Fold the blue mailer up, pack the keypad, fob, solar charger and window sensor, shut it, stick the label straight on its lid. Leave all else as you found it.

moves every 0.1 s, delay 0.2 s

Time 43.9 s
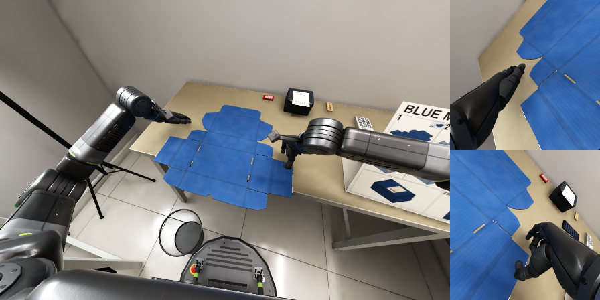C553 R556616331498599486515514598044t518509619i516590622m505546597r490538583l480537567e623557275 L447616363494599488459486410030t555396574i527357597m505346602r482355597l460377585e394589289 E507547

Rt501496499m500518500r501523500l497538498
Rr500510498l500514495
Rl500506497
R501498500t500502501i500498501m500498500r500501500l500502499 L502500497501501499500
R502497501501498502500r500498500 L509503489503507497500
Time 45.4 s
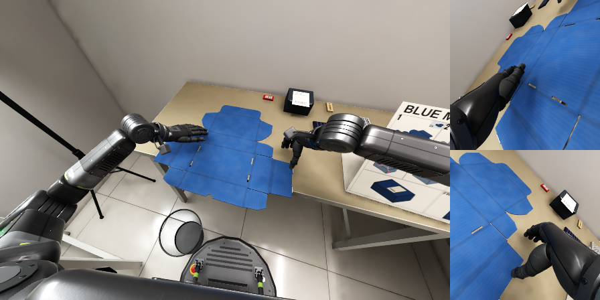C552 R559613334491599490502510599084t515498625i521596626m504596625r487596622l472598605e628557267 L462623350506600506427508432030t556396574i527357597m505346602r482355597l460377585e389595277 E507547

R504495503501496504500t500504500i500494500m500495500r500495500l501494502 L526508466508506496500
R503494503502496503500t500504500i500495500m500495500r500495500 L526508467509505496500
R502494502502496503500t500504500i500495500m500495500r500495500l500495500 L527507467509505496500
R502495502502496503500t500504500i500495500m500495500r500495500l500496500 L527507465509506496500
R503495503501497503500t500507500i500495500m500495500r500495500l500496500 L524507469508506497500
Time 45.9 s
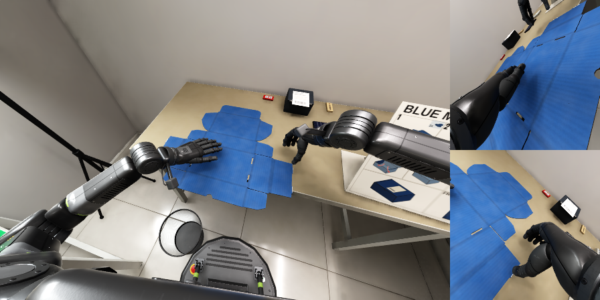C552 R561610336485599492494507600069t515504625i521588625m504588625r488587621l473588609e630556263 L478628333516596521420525446030t556396574i527357597m505346602r482355597l460377585e388602266 E507547

R503495503501497504500t500504500i500495500m500495500r500495500l500496500 L517508478505504498500
R502495503502496504500t500506500i500495500m500495500r500495500l500496500 L510508487
R502495503502496503500i500495500m500495500r500495500l500496500 L504509493499501500500
R502495503501496503500t500507500i500495500m500495500r500495500l500496500 L500509497497501500500
R501495503501496503500t500504500i500495500m500495500r500495500l500496500 L499510499497500501500
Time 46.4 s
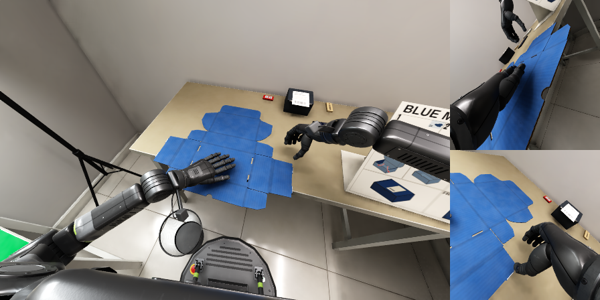C552 R562608338479598494486504599054t515511625i521580625m504580626r488579622l473581609e631556260 L489632319523592531417535456030t556396574i527357597m505346602r482355597l460377585e391609256 E507547

R501495503502496503500t500507500i500495500m500495500r500495500l500496500 L500509500500500500500
R501495503502496503500t500504500i500495500m500495500r500496500l500496500 L500507502506500498500
R502495502502496504500t500507500i500495500m500495500r500495500l500496500e502497496 L500505503511500497500
R501494502501496504500i500495500m500495500r500495500l500496500 L501504504514500496500t499500500i501500500
R501495503501496504500t500505500i500495500m500495500r500495500l500495500 L501504505515500496500t499500501
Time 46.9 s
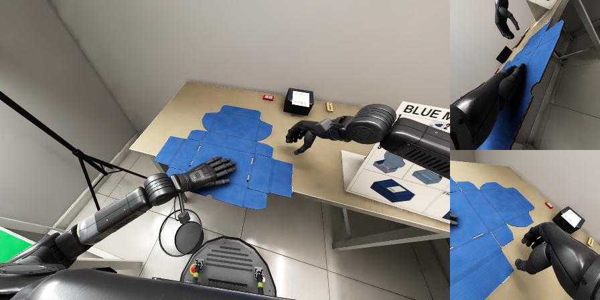C552 R563606339475597495479500598040t515519625i521573625m504573625r488572622l473576609e632556259 L489637319523593530417535456030t556396574i526356596m505346602r482355597l460377585e391610254 E507547

R499497505500493505500t500505500i500495500m500495500r500495500l500495500 L501504505515499496500t499500502i500501500
R498499506499490506500t500505500i500495500m500495500r500495500l500495500 L501504505515499497500t499500502i499500500
R496501507498489508500t500506500i500495500m500495500r500495500l500495500 L501504506515500497500t501501502
R495502507498488509500t500505500i500495500m500494500r500495500l500495500 L501505507515500497500
R494502507498487510500t500505500i500495500m500494500r500496500l500495500 L501504507515499497500t500501502
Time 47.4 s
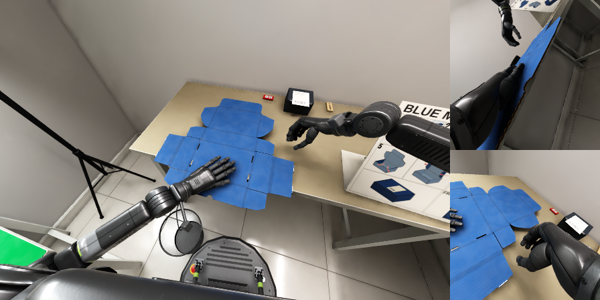C552 R562603341466594492467497594023t515527625i521564625m504565626r488564622l472568609e632556259 L490638322531578554421553468028t554395573i527357597m505346602r482355597l460377585e393613244 E507547

R493502507498487510500t500505500i500495500m500494500r500495500l500495500 L501503507515499497500
R493502507498487509500t500506500i500495500m500494500r500495500l500494500 L501503507514499497500t502502502
R492502507497487509500t500506500i500495500m500494500r500495500l500494500 L500503506513499497500t500502502
R490502506495489510500t500506500i500494500m500495500r500495500l500494500 L500502504t502502502
R488502506493490511500t500506500i500495500r500496500l500495500 Li501500500
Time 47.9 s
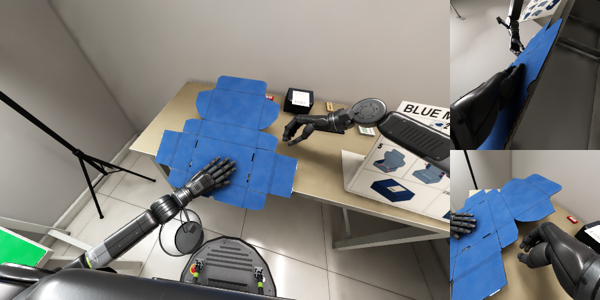C552 R559605345454586478447493584006t515535625i521557626m504556626r488556622l472560609e628563266 L491638326536558573426565485029t554395574i526356596m505346602r482355597l460377585e398617237 E507547

R487502507492490511500t500509497i500495498m500497498 L499500502501500501500t502502502
R487502507492491511500t502522491i499488495m500494497 Lt503502502
R486502507491492511500t503529486i499484493m500492496 Li500501501
R483502507491493511500t503522490i499486494m500494497e476508523 L500501502
R479502507491493511500t501511495i497492497m501497499 Lt503502502
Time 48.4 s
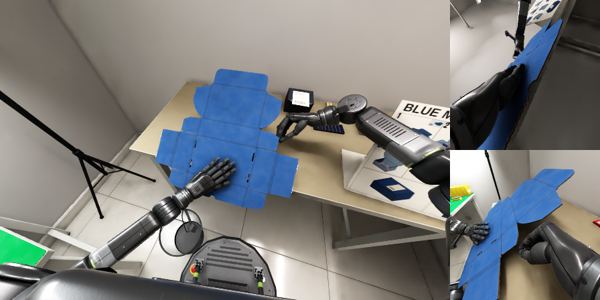C552 R553605347444572459433490574000t515543624i521552626m504550625r488551622l472553609e619570277 L492638326537552577427568489030t554396574i527356596m505346602r482355597l460377585e399617236 E507547

R475501508491494510500t500494502i496501501m501501501
R469501509491496509500t500492502i499501501e467516520 L500501501500499501500t504503502
R464499509493497508500e466515518
R460499509495498507500t499493501i501500500m500501500e466514515 Li500502502
R463498509497499505500t499493501i500501500e469510513 L499501501498499502500t504502501
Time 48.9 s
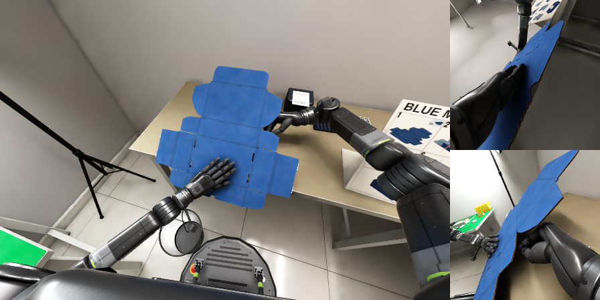C553 R540605351437551441427488567000t514551621i522550626m504549625r488551622l472553609e603576289 L491638326538552576427568489030t555396575i527356596m505346602r482355597l460377585e399617235 E507547

R479502506499500501500i500501500m499502501e483505507 L499501498491499504500
R495503503503500498500t498494501i501502501e496500502 L498500496485499506500i499502502
R501504502504500496500t498494501 L498500495482500507500
R501503502504500496500t498494501i501503501 L498500494481500507500t502501500
R501504502504501496500i501503501 L498500494481499507500t499499499m500502503
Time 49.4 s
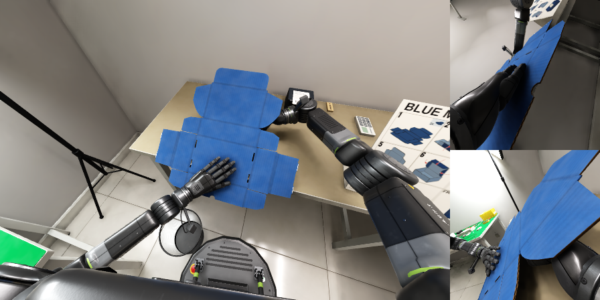C553 R526606354436545438426486566000t514549620i523549625m503548624r488551622l472553609e591580295 L491638325535562570425564481032t557397575i527355595m504346601r482355597l460377585e397616237 E507547

R501505501505500496500t497494501 L498500495481499507500t497498499m501503504
R500507500504499496500t497493501i501503501 L497500496480501507500r501501502
R499509500503498496500i501503501 L497501497480502507500i500503504m501504504r501502503
R499509499503498496500m499504502 L496502498480503508500t501500500i500503504m501504505r501503504
R499509499504497497500 L496502498479504508500i500504505m501506507r500503503
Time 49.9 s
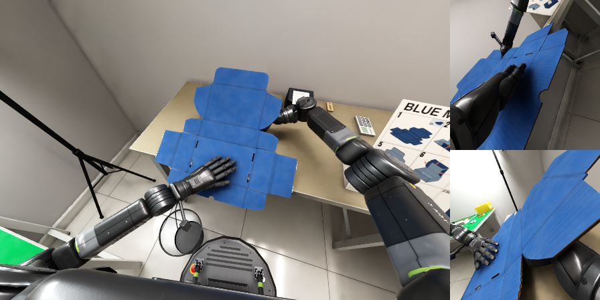C552 R526609356439554441425486565000t514548619i525552626m503547624r488551622l472553609e591580295 L490637321531584546420549465033t557397575i527355595m504343597r482353594l460377585e391610249 E507547

R499509499504497496500t498499501i499498500m500501501 L496502499479504508500i499504506m501507508r500503504
R498506497504498495500t502516494i498489496m501495497 L496504500481504508500m501508509r500505506
R497499494504497495500t505530486i496482492m501491495 L497509500487503507500t498499500r500506507
R497494491504497495500t506533482i496481490m502489494 L498514499i499503504m500510512r499508509
R498493493503498497500i498482490 Li498504505m500511512l499501501
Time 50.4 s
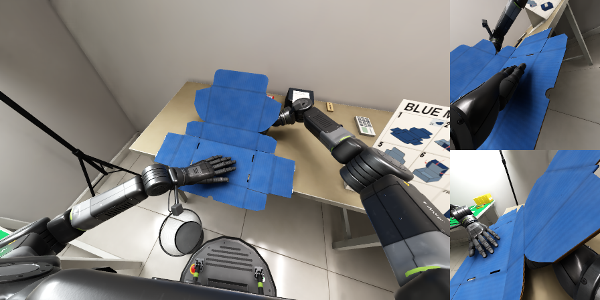C553 R526615355446561442421488561000t512545619i524550626m503551626r488551622l472553609e589580296 L488635319527595517414532460033t557397575i527356596m505343596r483351592l460377584e387602263 E507547

Rm504486492 L498512498t501500500m500511513
Rt510527484m504484491 Lm500510511r499508509
Li499505505m501510511r499508509l500501501
R499496497i500482490 Lm501511512r499509510
R499494492502499499500t509524485 Lt499499500i499504504m501511512l500501501
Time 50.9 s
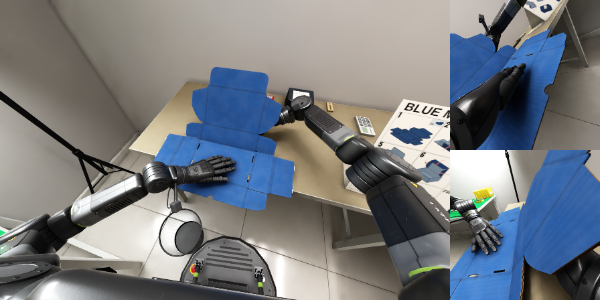C553 R526614353451565443419490558000t511554618i519548624m500554627r488551622l472553609e592579295 L489636319529594516414533460032t557397575i527356596m504343597r483352593l460377585e387601264 E507547

R498493486503498497500i499481490 Li499505504m501511513r499510511
R496493482505497495500 Li498505505m501512513
R494493481508495492500 Lt498499500m500513514r499511511l500501502
R494494481510494490500 Lt501500500i498506506m500514514r499511512l500500501
R493497482511494490500e514487496 L497509499494499507500t500501500m500513513r499509509
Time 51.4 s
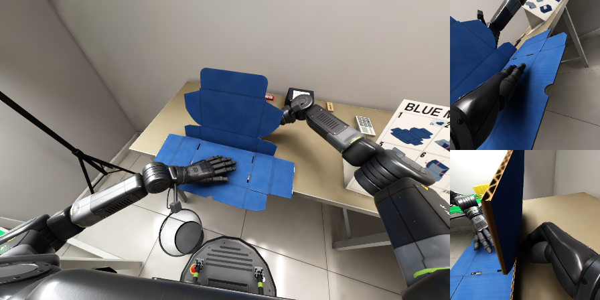C553 R525613350454569445418491557000t512557618i521549624m501552626r488550622l472553609e597578293 L489636319529594516414533461031t556396574i527356596m505344598r483353594l460377585e387601263 E507547

R493500482511495490500t507522486e513487496 L497510499t501500500l500500499
R494503483510496491500i498482490 Lt499500500i498506506
R495505485508497492500t505514492i499487492m503492495 Lt500499500m499512512r500507507
R495507487507498493500t503503500i500494496m503495498 Ll500501501
R496508488506499494500t503499501i502496498m503496498 Ll500498497
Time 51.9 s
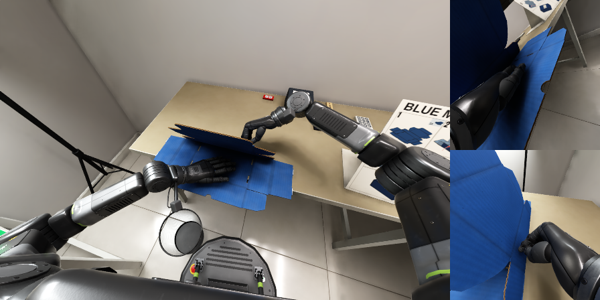C552 R522612342474587458412496547000t512557618i521548624m502550625r488550622l472553609e603572291 L489636319528595515414532460029t556396574i527358598m505347602r482357599l460379588e387601265 E507547

R497508489505499495500t501491504i503500501m502497499 Lt501500500r500506507
Rt499488504i501502502m501498499 Lr500506506
Ri501503502m500498499 Li498505506
Rt498489503i502503502 Lt498500500r500507507
Lt499500500r499505505
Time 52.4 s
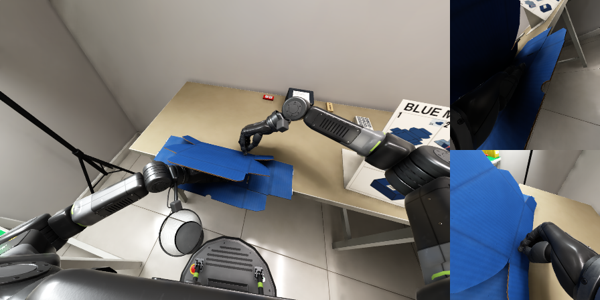C553 R521614339483593468411499546000t514556619i523547623m504551626r488551622l472553609e606570290 L489636319528595515414532460029t556396574i527358598m505347602r482356599l461380589e387601264 E507547

R499504495t497490503i502504502 Li498503504
R502499503498500501500t497491503 Lm498512511
R505493512497501503500i502505502
R508493520497502503500t496491502i502504501 Lr500505505
R509495526496502504500i502503501
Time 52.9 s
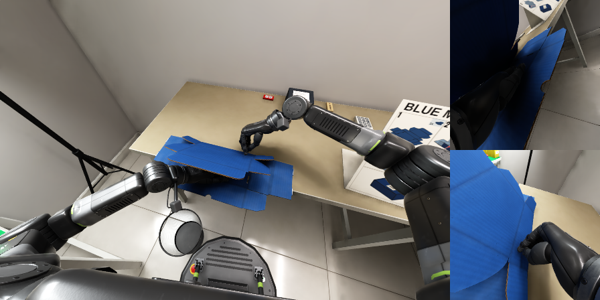C553 R521614339483593467411500546000t514553619i523546624m503550626r488551622l472553609e605570290 L489636319528595515414532460029t555396574i527357598m505346602r482356599l461380588e387601264 E507547

R510501528495503504500 Lr500504504
R515503524496503504500e490500506 L497510500i500504504
R529503511500504501500t495491503 L497506499m499513512
R543501499504505499500i502503501 L497502499496500506500r500504504
R549501492505505498500 L497499499496500506500i499503503
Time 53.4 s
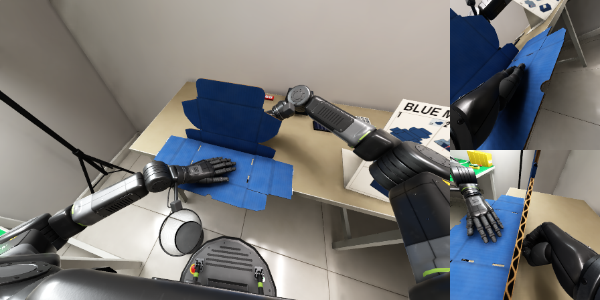C552 R527612351474588460413497550000t514552618i525548625m503549625r488551622l472553609e600571294 L489636319528595514414531460030t555396574i526357597m504346601r482356598l461379588e387601265 E507547

R545499490506505497500i502503501m500501500 L497497498496500505500m499512512
R536494486508507495500t495488503i502505501m500503501r500502500l500502500e534490470 L497495498497501504500i500501501m499511510
R527489482509509493500t494485503i502507501m500507501r500505500l500505500 L495493497i501499499m499509509
R524487479509510492500t494481503i500511502m500511501r500508500l499508500 L488490494i501497497r500497497
R523488478509510492500i499507502r500507500l501506500 L483487492499501502500m500506505r500496496
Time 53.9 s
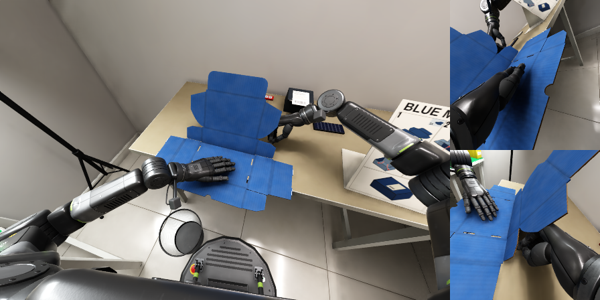C553 R549613348475593473419495558000t515551618i527551626m503549625r488551622l472553609e616569280 L488634318525596512412527461026t555396574i526360600m504351606r482359602l461379588e386600266 E507547

R523488478510509492500t500490502i498508501m500508500r500508500l500507500 L481486491m501502502
R521489481509508493500t502495502i498504500l501505500 L483487492499501500500m501494495
R511494489t503498502i498503499 L490493495499501500500m501491492
R503498497i498500499 Lm501492492
Rt502501501i498499499 Lm500494494
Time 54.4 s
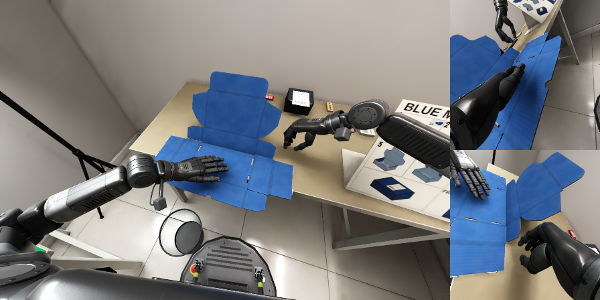C552 R563607338486599494430495571018t510530622i526563628m503562626r488562622l472563609e630561261 L480628315523597510411525462025t555396574i527357597m504356612r482356598l461379588e379591264 E507547

R500500501500500500500t502501501i498499499
Ri498500499 Ll500501501
Lm500499498l499498497
Lm500498498 E504500
Rt501500500 E520499
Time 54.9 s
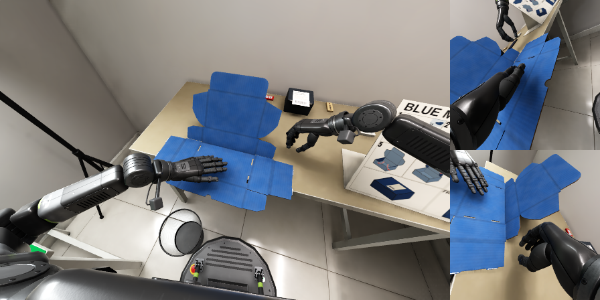C553 R563606338486599494430494572017t513530624i523563626m503563626r488563622l473565609e631561260 L479627314523597509411525462030t555396574i527357597m504346602r482356598l461380588e378590264 E507547

Ri499500500 E547497
Rt501501501i499499500 Lm500500499 E579495
R499499499 Lm500501501 E610493
Lm500502501 E634491
Rt501500500 Lm500501501 E647490
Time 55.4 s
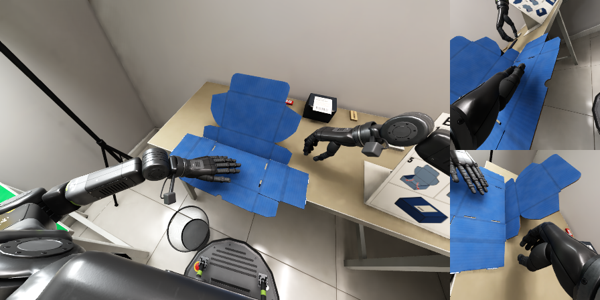C552 R575606330486599496439494579017t514531624i521563626m503563626r488563622l473565609e633561245 L489627316524597507407525473030t555396574i527357597m504345600r482356598l460379588e383590278 E513546

E650490
Ll500498497 E642491
E624492
E596494
E561496
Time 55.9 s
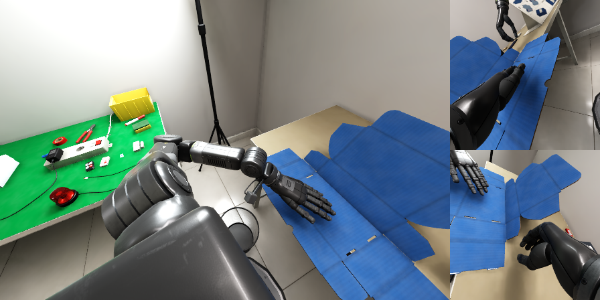C546 R622608245487599508516494599016t515531625i521562626m503563626r488563622l473565609e600563145 L553629299521597487416525549029t555396574i527357597m504347602r482356598l460379588e453592350 E560543

hold
hold
hold
hold
hold
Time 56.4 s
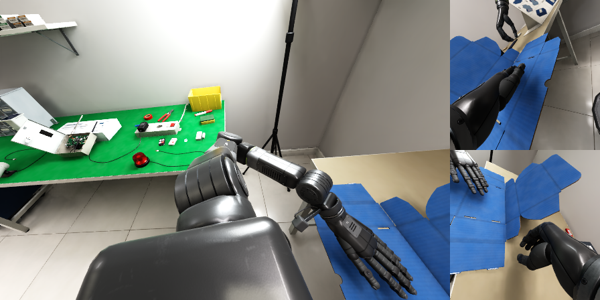C542 R619609203491599511549494587016t515531625i521562626m503563626r488563622l473565609e564564116 L572630277516597481438525575029t555396574i527357597m504347602r482356598l461379588e495593359 E580542

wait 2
B495504495
B485512484
B473522470
B465529461
B461533458
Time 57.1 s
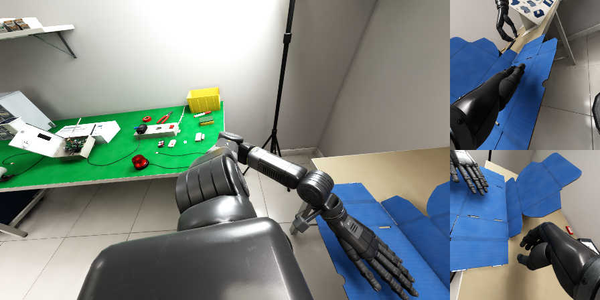C542 R618610203490599512549495587016t515531625i521562626m503563626r488563622l473565609e561564117 L572630277515597481438524575029t555396574i527357597m504347602r482356598l461379588e494593360 E580542

B464530461
B473523470
B485512483
hold
hold
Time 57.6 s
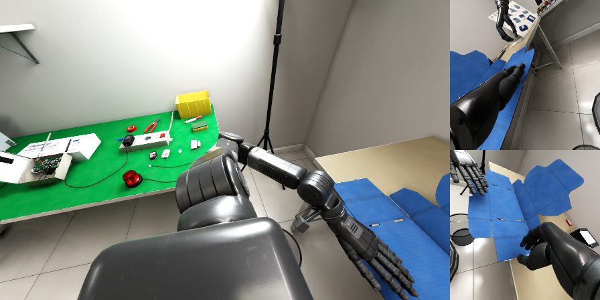C543 R619608203492599511549494587016t515531625i521562626m503563626r488563622l473565609e567564115 L574630277516597480439525575029t555396574i527357597m504347602r482356598l461379588e498593358 E580542

hold
hold
hold
hold
hold
